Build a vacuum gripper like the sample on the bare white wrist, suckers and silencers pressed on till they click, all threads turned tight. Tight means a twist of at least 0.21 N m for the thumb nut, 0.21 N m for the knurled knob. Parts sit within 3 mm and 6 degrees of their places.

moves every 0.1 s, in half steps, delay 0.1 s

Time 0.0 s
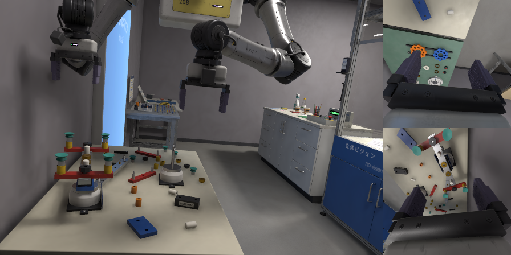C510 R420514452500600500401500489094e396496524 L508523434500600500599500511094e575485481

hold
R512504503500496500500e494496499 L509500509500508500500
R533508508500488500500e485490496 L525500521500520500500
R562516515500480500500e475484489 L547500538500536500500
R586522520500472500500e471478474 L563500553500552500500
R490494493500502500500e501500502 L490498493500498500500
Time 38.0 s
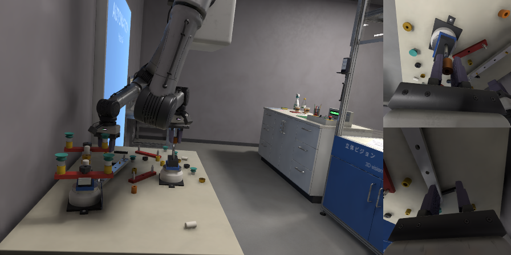C510 R417589550500600500401500514033e445511619 L489568530500600500404500472019e477526450

hold
hold
hold
L499512498
L500524500
L502526499
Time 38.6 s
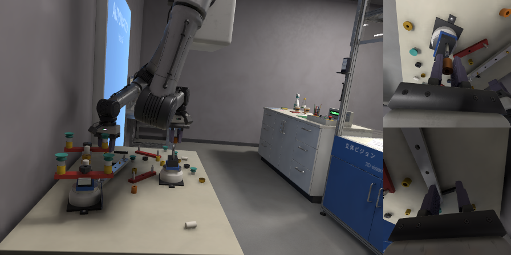C510 R417589550500600500401500514033e445511619 L489569531500600500404500472019e477526450

L500520500
L500516500
L500514500
L500508500
hold
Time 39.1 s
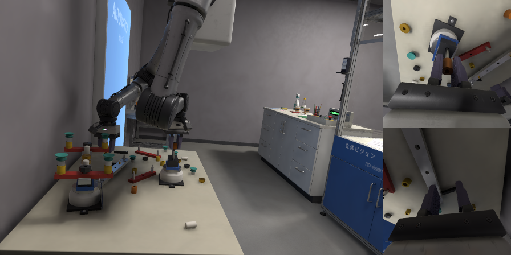C510 R417589550500600500401500514033e445511619 L490574531500600500404500472019e478526450

hold
L500516500
L500532500
L502542499
L502544499e500500503
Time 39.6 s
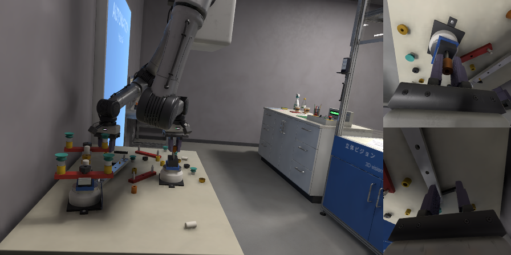C510 R417589550500600500401500514033e445511619 L490578531500600500404500472019e479526450

L500536500
L499522498500500500513
L502510499
hold
hold
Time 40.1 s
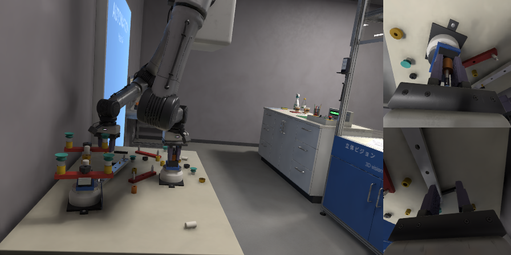C510 R417589550500600500401500514033e445511619 L490586531500600500404500472019e479526450

hold
hold
L498494501
L500476500
L500454500500500500505
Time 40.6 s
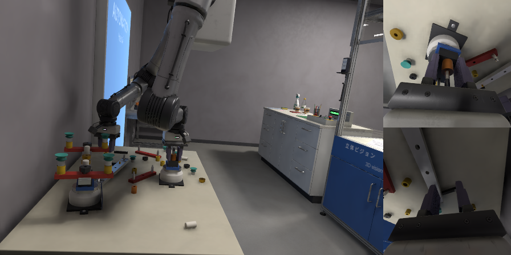C510 R417589550500600500401500514033e445511619 L490585530500600500404500472032e479526450

L500436500
L496430498
L487450489500496500500
L474480474500494500500
L453510452500492500500e478484452
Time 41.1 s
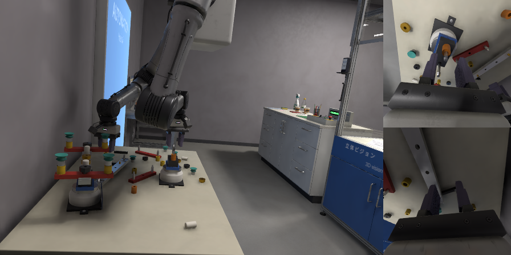C510 R417589550500600500401500514033e445511619 L489571529500600500404500471037e478526448

L436528435500488500500e475476434
L429536425498486501500e480472428
L430540427500486500500
L433546430500486500500
L435556433500486500500
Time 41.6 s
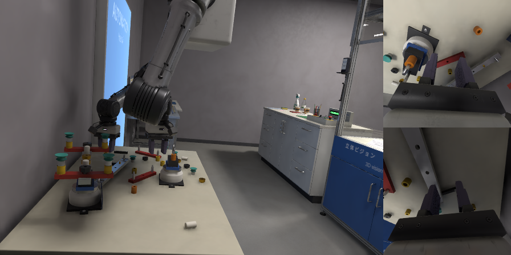C510 R417589550500600500401500514033e445511619 L472578513500600500408500461037e472520432

L444570442500488500500
L453580452500488500500
L472576471500490500500
L487566485500492500500
L494544495501494502500e499506513
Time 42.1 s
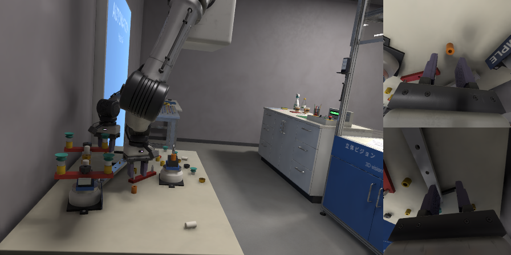C510 R417589550500600500401500514033e445511619 L459599498501600500414501450037e473518427

L499522498e497504507
L499508498
hold
hold
hold
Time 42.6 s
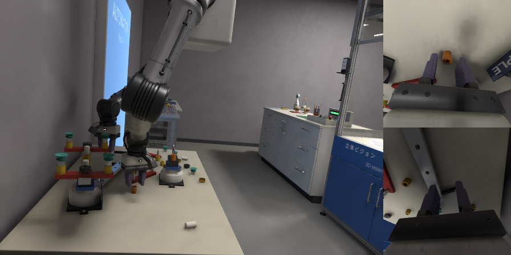C510 R417589550500600500401500514033e445511619 L458603498500600500415500448037e473518427

L500512500
L498524501
L498528501
L500526500
L502518499
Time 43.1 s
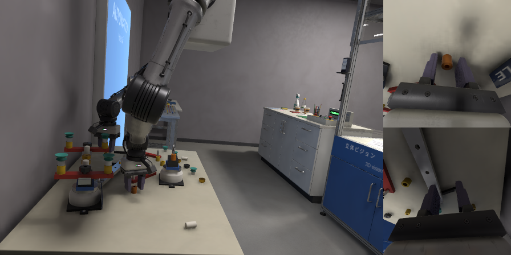C510 R417589550500600500401500514033e445511619 L458608498500600500415500448037e473519429

L500510500
hold
hold
L500500500500500500463
hold
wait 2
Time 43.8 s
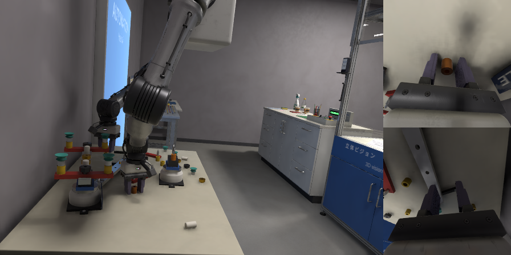C510 R417589550500600500401500514033e445511619 L458610498500600500415500448037e473520431

hold
hold
hold
hold
L500496500
L500478500
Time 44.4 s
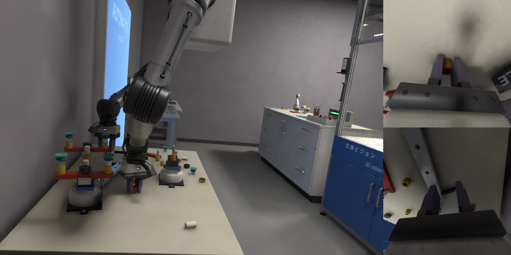C510 R417589550500600500401500514033e445511619 L458610498500600500415500448019e473520431

L501458502
L505440507
L510430517
L524430537e494498502
L538434556
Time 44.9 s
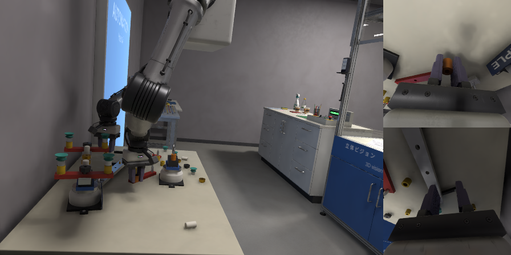C510 R417589550500600500401500514033e445511619 L459596500500600500415500448019e473518427

L546440571
L549446575
L549448575
L548448574
L548450574
